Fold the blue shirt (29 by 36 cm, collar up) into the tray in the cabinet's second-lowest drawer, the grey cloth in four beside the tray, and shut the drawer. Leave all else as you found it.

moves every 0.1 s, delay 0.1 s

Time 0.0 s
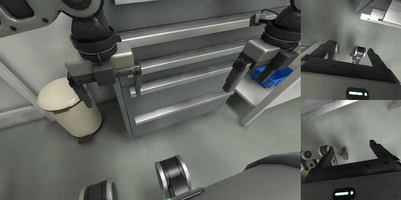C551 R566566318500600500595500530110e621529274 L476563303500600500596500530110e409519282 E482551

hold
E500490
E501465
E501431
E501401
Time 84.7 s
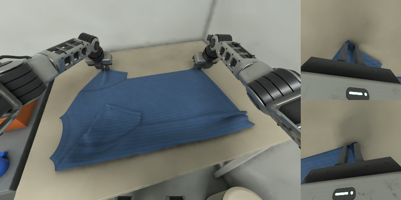C548 R563603402493586550599500515015e569551302 L439603401497587549600500508014e426546304 E500548

R500504500499500500503
hold
hold
L499503500499499500503
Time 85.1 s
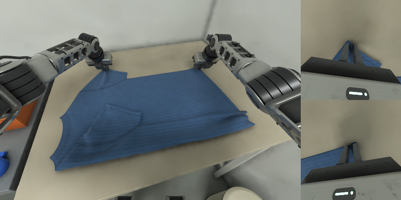C548 R563603402492587550599500515014e568551303 L439603401497587549600500508014e426546304 E500548

R500503499500500500494 L499503500499499500496
hold
hold
hold
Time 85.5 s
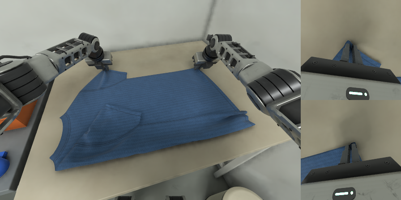C548 R563603402492586550599500515007e569551302 L439603401496587548600500508011e427546304 E500548

R500504499499501500497 L499503500500500500496
hold
R499504499499500500503 L499503500500500501503
hold
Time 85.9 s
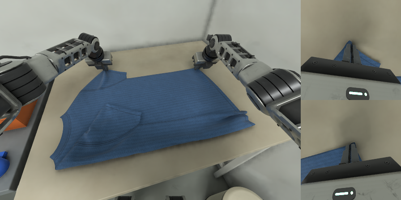C548 R563603401493586550599500515005e569551302 L439603401497587549600499508005e426546304 E500548

L499503500499500500495
hold
R499504499
hold
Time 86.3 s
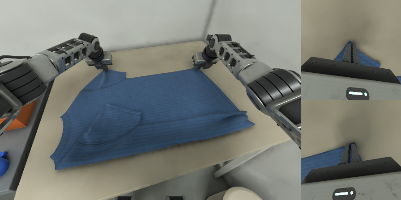C548 R563603401493586550599500515006e569551302 L439603401496587548600500508003e427546304 E500548

hold
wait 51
R500500498 L499500498
R501497497 L500496497
R502494497 L500491495e487494498
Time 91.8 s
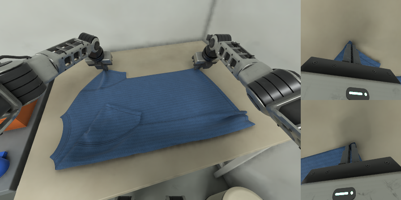C548 R563603401493587550599500515006e569552302 L439603401496587548600500508003e426546304 E500548

R501493497 L501487494e485491497
R501492496 L501486492
R501492496 L502487492
R501495497 L502492495
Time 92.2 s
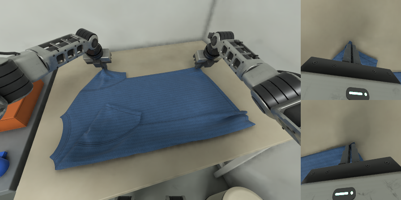C548 R563600399493587549599500515006e573553300 L440598398496588548600500508003e420543303 E500548

hold
hold
L500500500
hold
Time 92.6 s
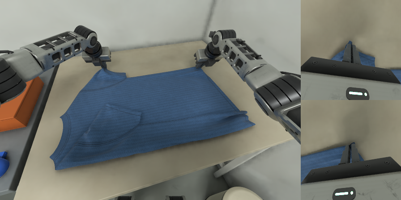C548 R564599399493587549599500515006e574554300 L440596396496588548600500508003e418542302 E500548

hold
R500499500 L500497497
R501497498 L501494494
R502496496 L502492492
R502497495 L503491490499499500500
